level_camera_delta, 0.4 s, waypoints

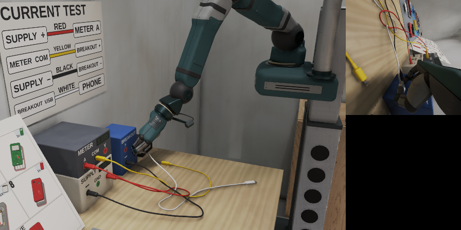R -114 458 944, -55 81 20, -35 -1 -94, 4, tips 20 33 106, 18 59 108, 7 45 62. Base. Camera 1330, 0 33 94, 100 0 0

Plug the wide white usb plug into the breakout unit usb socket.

R491501503500501500496t500517491i504482489m500500500 B500500500
